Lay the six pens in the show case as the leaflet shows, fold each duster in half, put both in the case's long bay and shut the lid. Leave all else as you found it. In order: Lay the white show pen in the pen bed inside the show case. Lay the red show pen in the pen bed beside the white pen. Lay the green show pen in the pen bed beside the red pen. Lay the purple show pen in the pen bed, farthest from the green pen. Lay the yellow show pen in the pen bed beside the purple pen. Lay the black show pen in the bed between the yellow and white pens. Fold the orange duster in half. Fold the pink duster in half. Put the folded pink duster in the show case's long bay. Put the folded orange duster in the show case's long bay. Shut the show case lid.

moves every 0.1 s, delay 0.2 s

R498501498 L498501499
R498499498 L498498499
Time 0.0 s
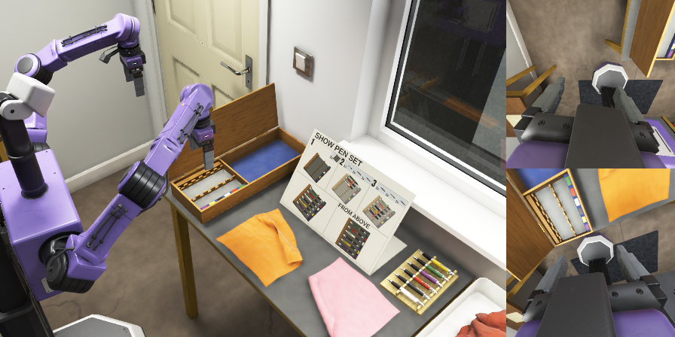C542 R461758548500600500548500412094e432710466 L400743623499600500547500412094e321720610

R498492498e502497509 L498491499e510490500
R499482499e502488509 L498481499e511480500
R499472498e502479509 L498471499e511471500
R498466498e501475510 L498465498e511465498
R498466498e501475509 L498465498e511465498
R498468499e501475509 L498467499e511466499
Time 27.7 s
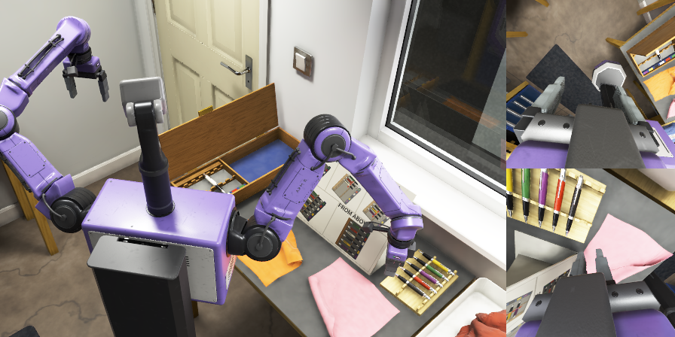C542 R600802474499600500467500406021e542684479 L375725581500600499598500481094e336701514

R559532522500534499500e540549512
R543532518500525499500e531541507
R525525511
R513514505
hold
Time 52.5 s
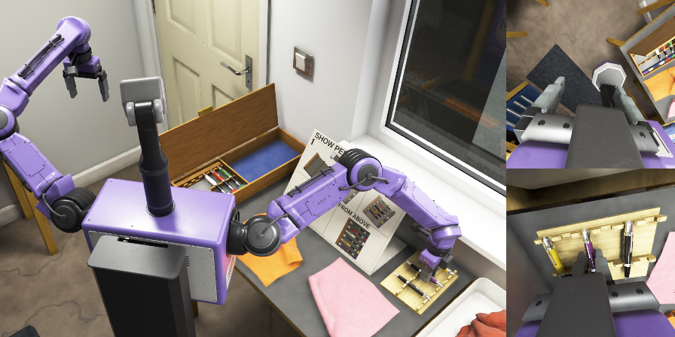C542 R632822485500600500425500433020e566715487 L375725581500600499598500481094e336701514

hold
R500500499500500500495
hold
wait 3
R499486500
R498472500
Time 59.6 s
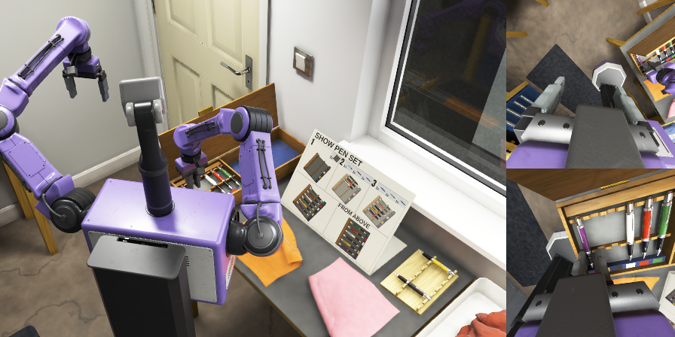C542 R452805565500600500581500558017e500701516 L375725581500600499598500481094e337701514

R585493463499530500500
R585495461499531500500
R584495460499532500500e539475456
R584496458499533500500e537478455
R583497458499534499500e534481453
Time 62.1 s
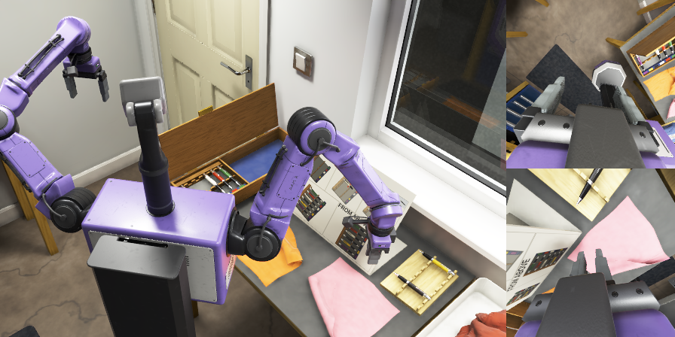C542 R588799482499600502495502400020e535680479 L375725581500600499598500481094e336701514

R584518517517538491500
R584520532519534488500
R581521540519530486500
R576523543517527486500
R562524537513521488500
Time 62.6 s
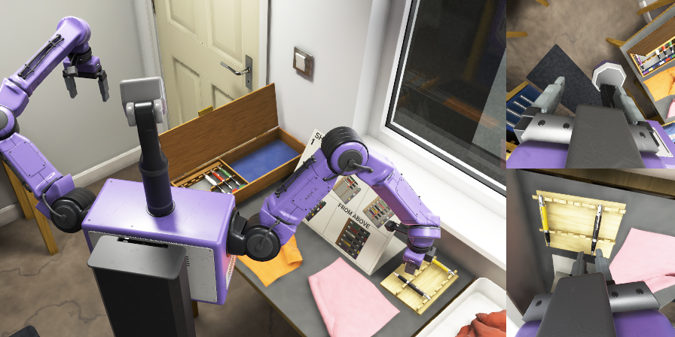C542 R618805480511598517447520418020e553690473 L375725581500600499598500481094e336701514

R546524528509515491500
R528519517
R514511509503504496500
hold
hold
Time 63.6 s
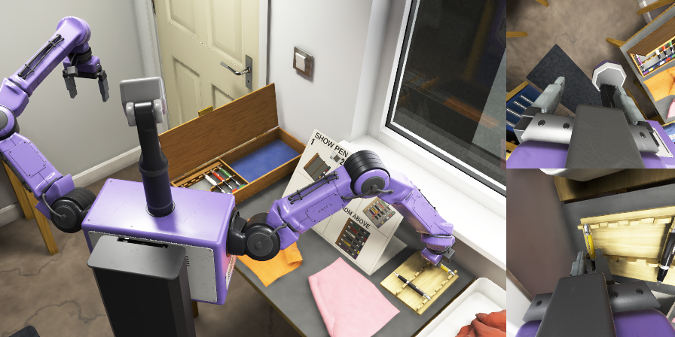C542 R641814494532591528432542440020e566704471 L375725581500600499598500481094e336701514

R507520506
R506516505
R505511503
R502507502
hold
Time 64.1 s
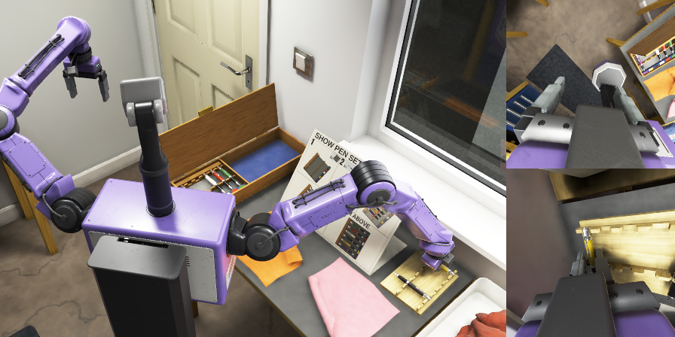C542 R644820495534589531434546441020e570709467 L375725581500600499598500481094e336701514

hold
R500500500500500500488
R500500500
hold
hold
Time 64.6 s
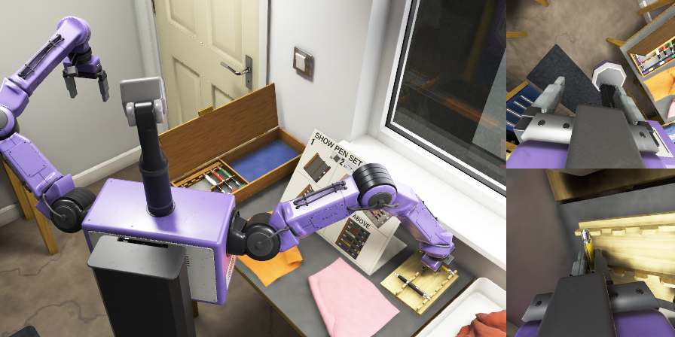C542 R644822496534589531434546441013e571711467 L375725581500600499598500481094e336701514

R500500500500500500495
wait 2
R497487497
R493474494
R481460486498497502500
R468454477495494504500e470456506
R450458466490487509500e463455516
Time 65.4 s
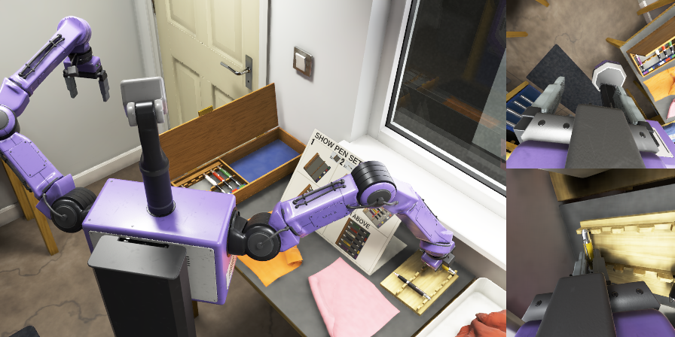C542 R644819495534589531434546441013e570709467 L375725581500600499598500481094e337701514

R435466458485480513500e460458522
R422474456481473515500e458463525
R414480459478468515500
R411483469478464513500
R411485481479460510500
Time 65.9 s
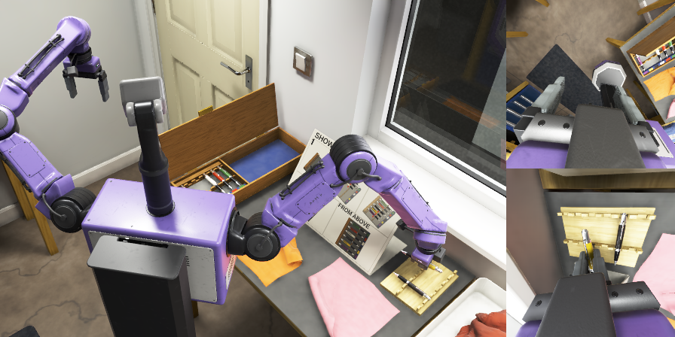C542 R623805483518596523444529423013e557693471 L375725581500600499598500481094e336701514

R414487499482457507500
R419489517486455504500
R424492536490454502500
R428494549494453501500
R429496558497453501500
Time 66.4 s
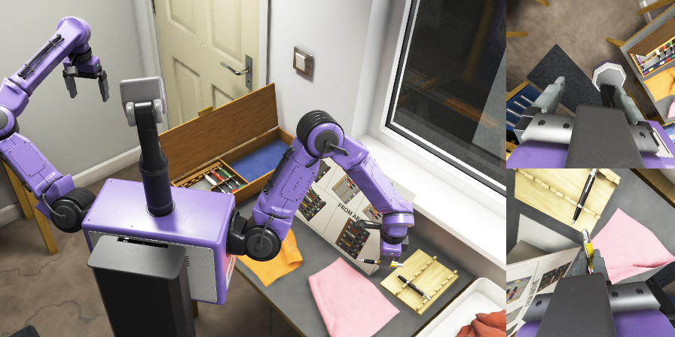C542 R591799480502600504489504401013e538682480 L375725581500600499598500481094e336701514

R429496562499453501500
R427497563500454501500
R425498562500454501500e456494503
R422499560500455501500
R421500558500457500500
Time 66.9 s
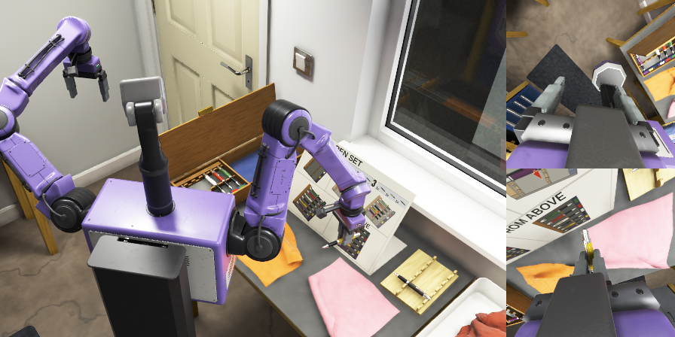C542 R566798502500600500546500411013e519677484 L375725581500600499598500481094e336701514

R419501557500458501500
R418501555501459501500
R417502555501459501500
R417502554501460502500
R416502554501460502500
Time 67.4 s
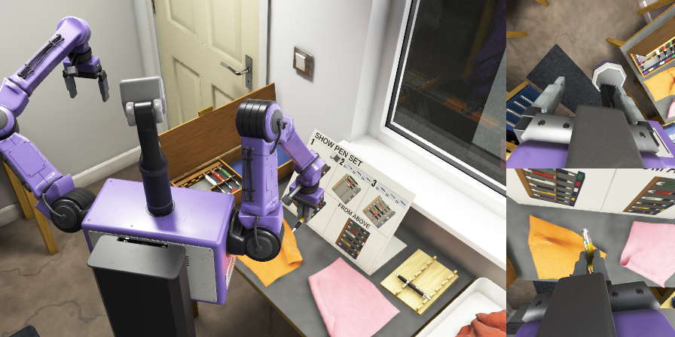C542 R537798524501600499585499448013e504676486 L375725581500600499598500481094e336701514

R415503553500461504500e492509516
R414504552500461505500e502511522
R413505551500462506500e505515527
R413505550500464508500e503519532
R412506550500465509500e501525537
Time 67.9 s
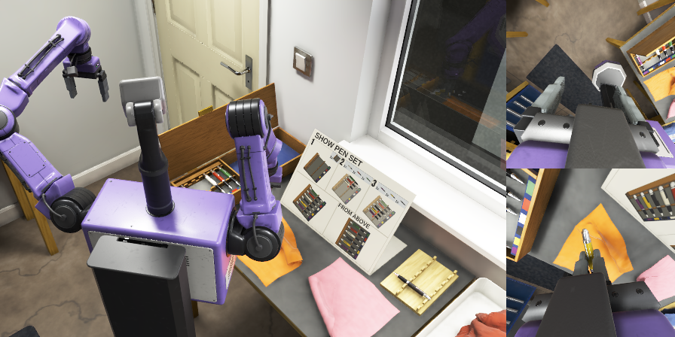C542 R507799544499600499600501496013e497679491 L375725581500600499598500481094e336701514

R411507549498466511500e505532543
R411508547497466512500e504539547
R413510545496468512500e500547548
R419513541496470511500e499555548
R432518532496476509500e499555542
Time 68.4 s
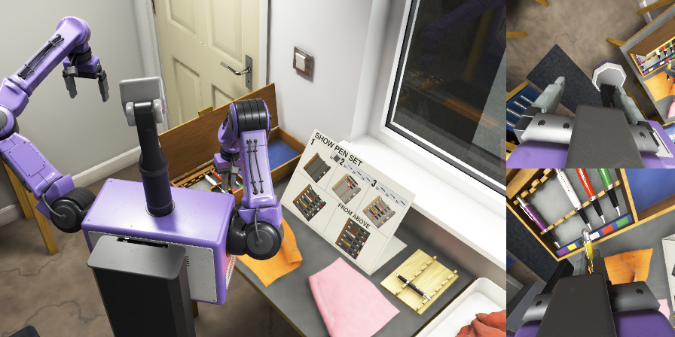C542 R476802563489599494591513539013e498689505 L375725581500600499598500481094e336701514

R448521522497482507500e502550535
R468517513
hold
R493504503500498502500
hold
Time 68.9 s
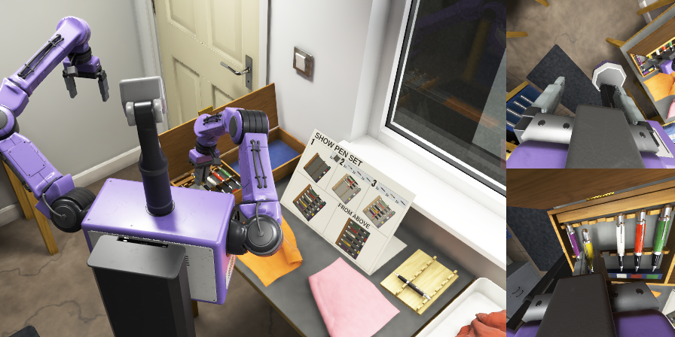C542 R454808573482597485576523561013e497707520 L375725581500600499598500481094e336701514

hold
hold
R499507499
R498515498
R497520497
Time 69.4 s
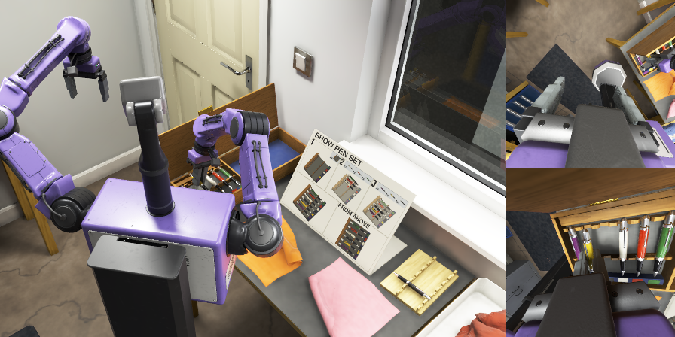C542 R453809574481597485575524562013e498709521 L375725581500600499598500481094e336701514

R497520497e500513506
R497517498e503511505
R497513498500500500510e505510505
R499508499500500500505e504506503
Re503504502
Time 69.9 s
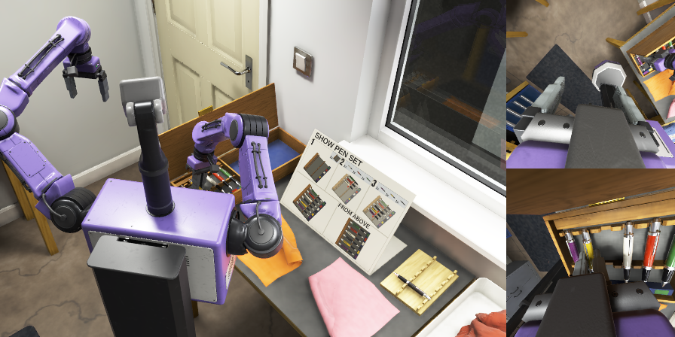C542 R452815573481597484575524562013e497713522 L375725581500600499598500481094e336701514

hold
hold
hold
R503486501
R508473502500501500500
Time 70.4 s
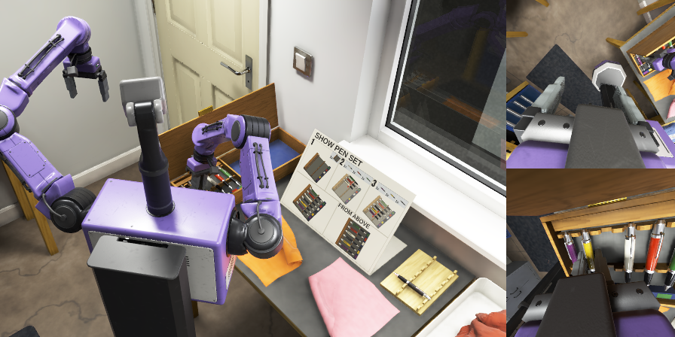C542 R452817573481597484575524562018e499715523 L375725581500600499598500481094e336701514

R522459498502506498500
R538456491503512496500
R556463479504519494500
R570474468505525492500
R578484459504529491500
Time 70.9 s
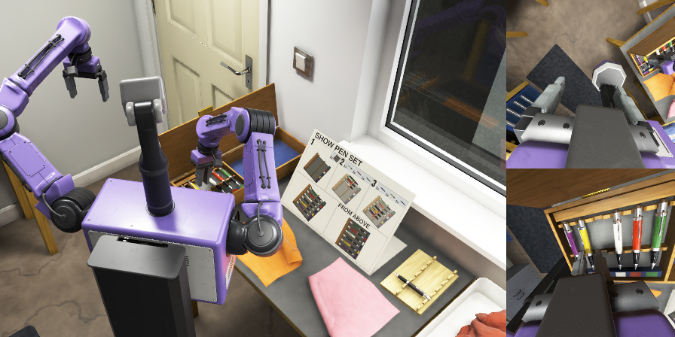C542 R458806572482598488579522557018e502707520 L375725581500600499598500481094e337701514

R583490455504531490500
R584493452503533490500
R585494451502534490500
R585495450501535492500
R584496449500536493503
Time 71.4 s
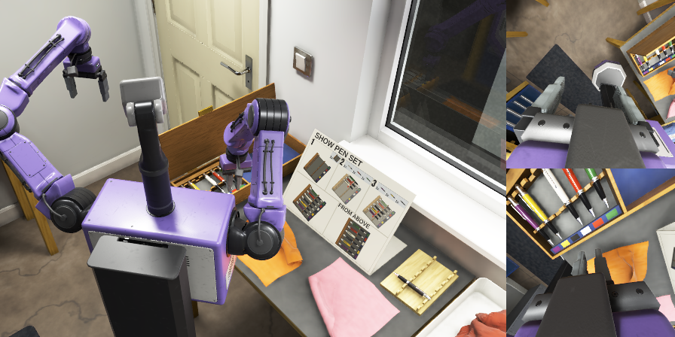C542 R487800557491600498596509525018e509687503 L375725581500600499598500481094e337701514

R584497448499537495500
R583497447499537496500
R582498447498538497500
R581498446499539498500
R581499445499540499500
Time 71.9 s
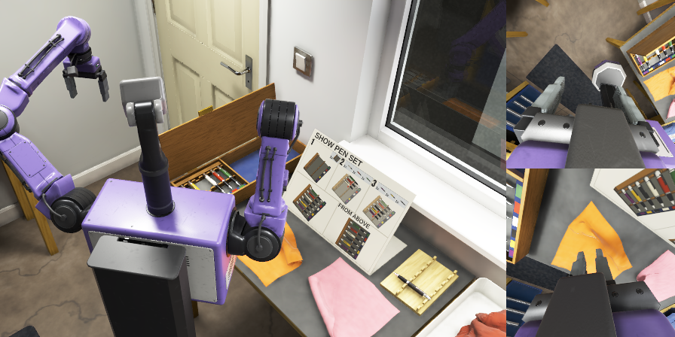C542 R517798538498600501598502479021e514677487 L375725581500600499598500481094e337701514

R580499445499540499500
R579499444499540499500
R579500443499541499500
R577501440499542499500e516501490
R576501438499543499500e512503502
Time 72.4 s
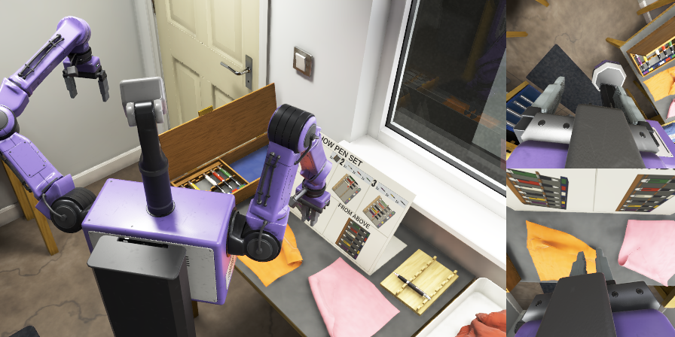C542 R547798517499600501575501434021e521674476 L375725581500600499598500481094e336701514

R574502435498544499500e509506515
R573502434498545499500e511511525
R572502434499546499500e519514524
R570503434499546499500e528518522
R569505438499546498500e536522519
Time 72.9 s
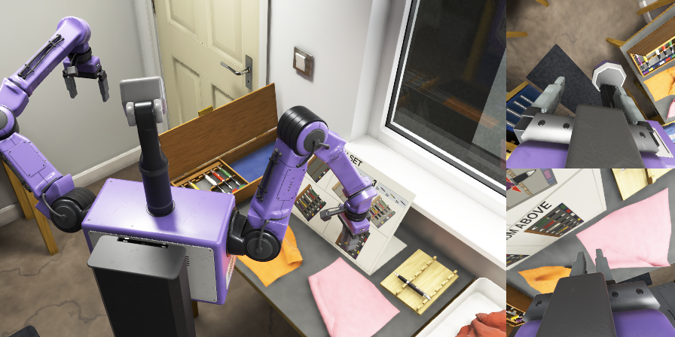C542 R573799494498600501529501404021e527676475 L375725581500600499598500481094e336701514

R568507444499546498500e542526514
R568511456499547498500
R567514470499547499500
R567521488499547499500
R564527503499545499500
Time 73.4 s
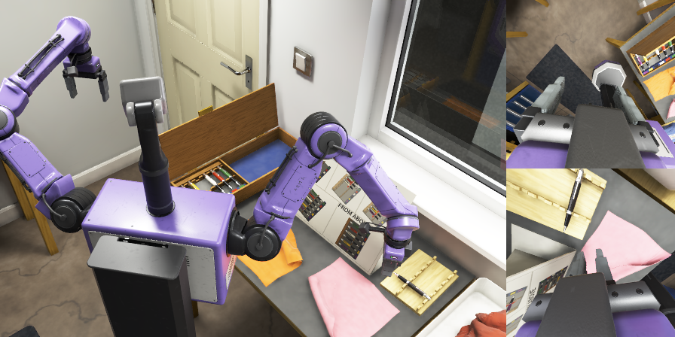C542 R598801473499600501470501405021e540683481 L375725581500600499598500481094e336701514

R553532511499537499500
R539533512499527499500e531538507
R523525508500516499500e521525502
R512515504
hold
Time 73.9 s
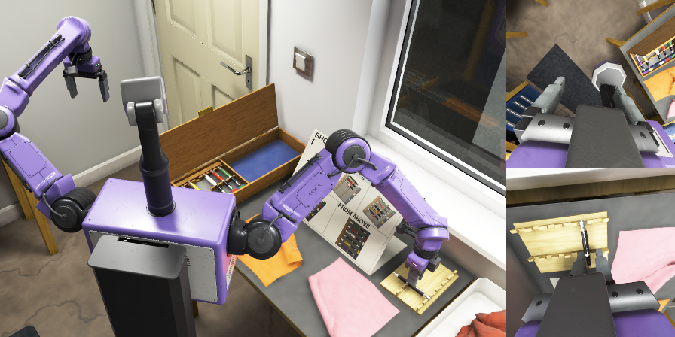C542 R618812474499600500428499430021e556699486 L375725581500600499598500481094e336701514

hold
hold
hold
R500508500
R500514499
R500520499
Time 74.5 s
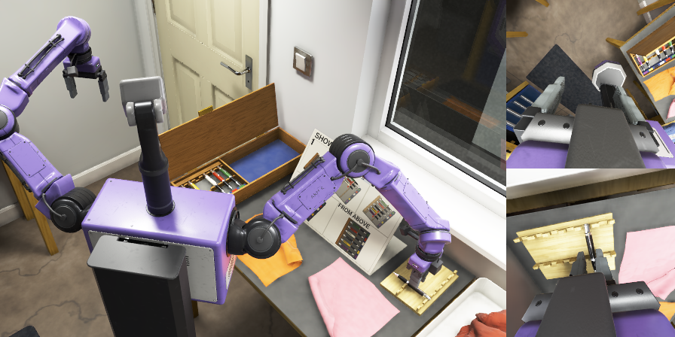C542 R620814474500600500425500434021e559702485 L375725581500600499598500481094e336701514

R500520499
R501517499
R500513500
hold
R500504500
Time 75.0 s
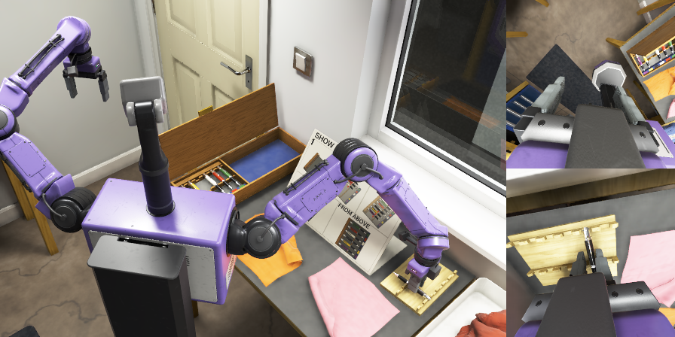C542 R620820474500600500425500434021e562706485 L375725581500600499598500481094e336701514

hold
R500501500499500500487
hold
hold
hold
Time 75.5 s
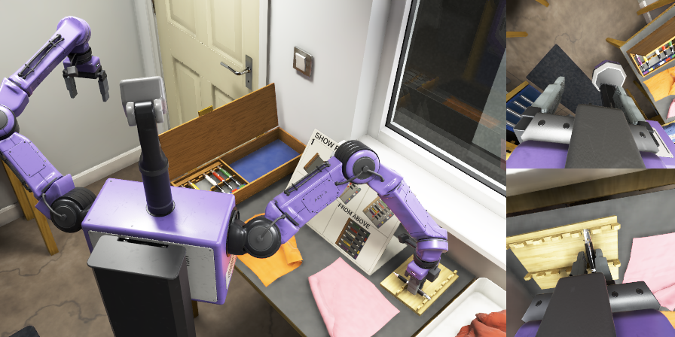C542 R620822474500600500425500434013e563707485 L375725581500600499598500481094e336701514

R499500500500500500495
hold
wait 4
R500486500
R499471499
R492454496500494500500
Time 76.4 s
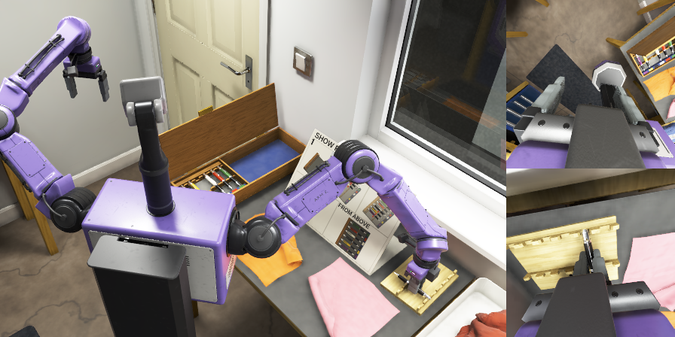C542 R620822474500600500425500434013e563707485 L375725581500600499598500481094e336701514

R482446492500487500500
R466450487500476500500
R452460485500466500500
R442472493500459501500
R437480506500455501500
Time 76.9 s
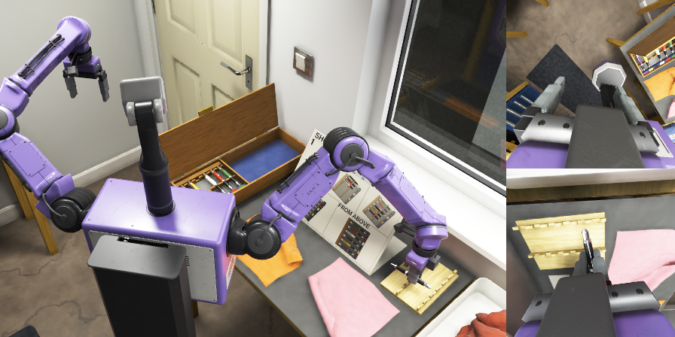C542 R614806472501600500435500424013e555696484 L375725581500600499598500481094e336701514

R435486524500453501500
R434490538500452501500
R434493551499452500500
R433494559499453500500
R432496564500453500500
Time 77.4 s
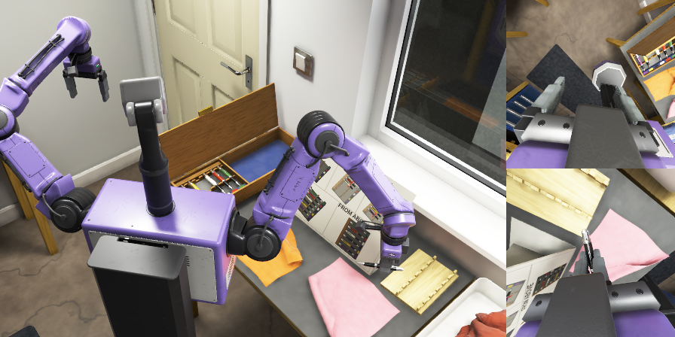C542 R591799478500600500487500401013e538682480 L375725581500600499598500481094e336701514

R431497566500454501500
R429498566500454501500e458493505
R427498565500455501500e460495506
R425499563500456501500e462497506
R423500562501457501500e466499505
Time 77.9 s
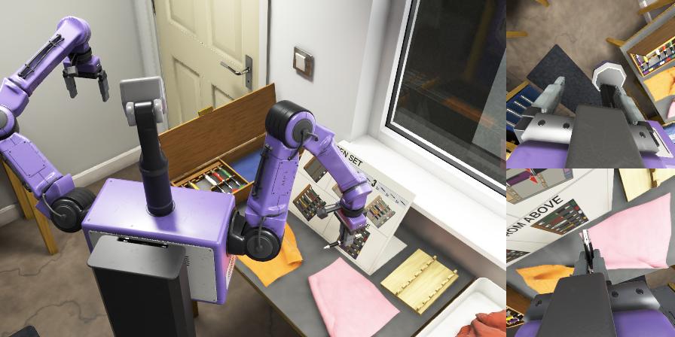C542 R567798502501600499545499411013e521676482 L375725581500600499598500481094e336701514

R421501560501458501500
R420501558501458501500
R420502558500459501500
R419502557500459502500
R418503557500460502500
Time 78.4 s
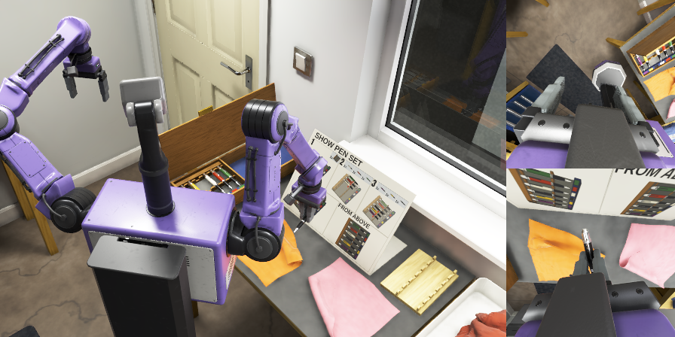C542 R539798525501600500585499447013e507676485 L375725581500600499598500481094e337701514

R417503556500461502500
R417504555501462501500e485514523
R416505554501463501500e493516527
R415506553501463501500e500519531
R414506553500464502500e500524535
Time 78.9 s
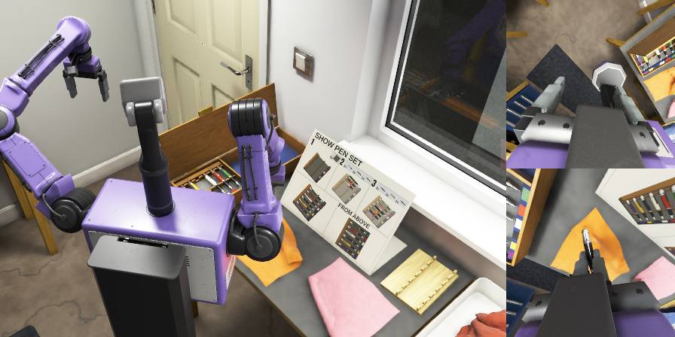C542 R510799546501600499600499495013e498680492 L375725581500600499598500481094e337701514

R414507552500465502500e499530538
R414507550500467502500e498536541
R416510548501468501500e498542543
R420512545501470501500e497548543
R434517538501476501500e499549539
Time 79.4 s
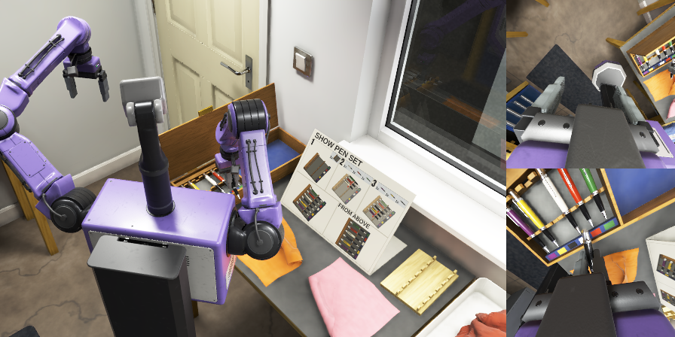C542 R480802565501600498592500539013e497689505 L375725581500600499598500481094e336701514

R451521529501482502500e501545532
R470517518e503532522
Re503518512
R493504504501498501500
hold
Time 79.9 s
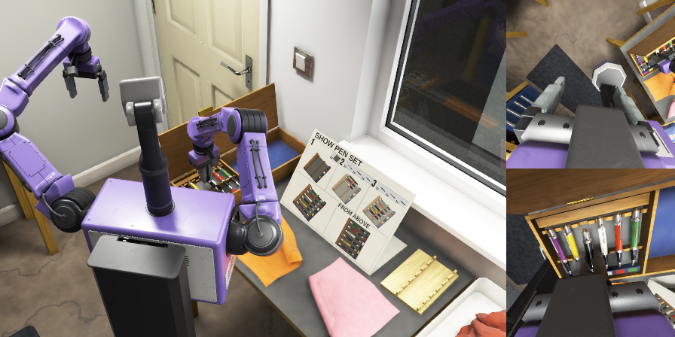C542 R459808577501600499578500563013e496705518 L375725581500600499598500481094e336701514

R499501500
hold
R500501500
R500507500
R500514499
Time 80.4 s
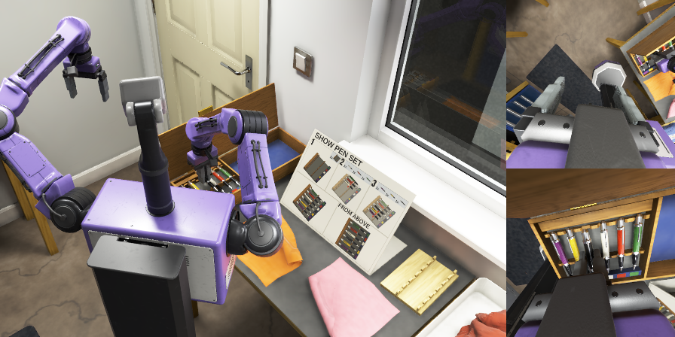C542 R458809578500600500577500564013e497707520 L375725581500600499598500481094e336701514

R500519499
R500520499e502512506
R500517500e505513507
R500513500501500500510e507510506
R500508500501500500504
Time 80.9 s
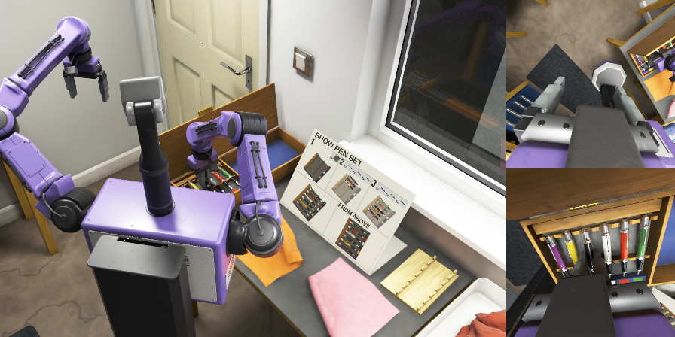C542 R458814578500600500577500564013e496710521 L375725581500600499598500481094e336701514

hold
R500502500500500500500
hold
hold
hold
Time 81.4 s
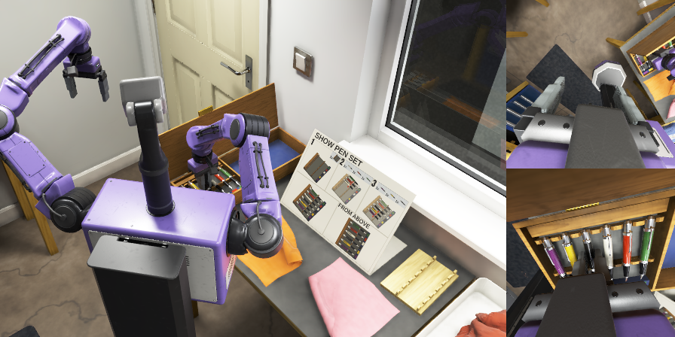C542 R458817578500600500577500564017e498712522 L375725581500600499598500481094e336701514

R501488499
R501475499500500500505
R504458497
R508447494500500500511
R517441489
R524440485500500500507
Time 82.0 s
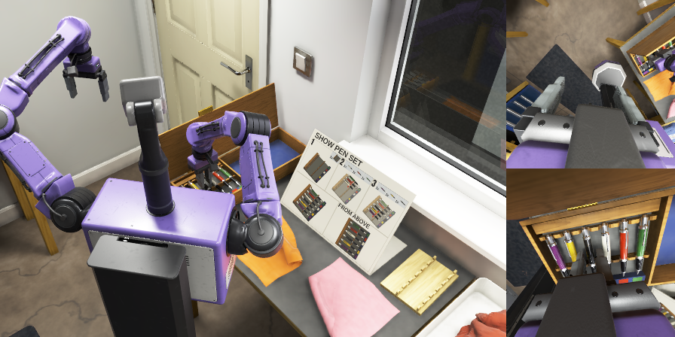C542 R458811578500600500577500564022e499709521 L375725581500600499598500481094e336701514

R527448484
R524458484
R517473489
hold
hold
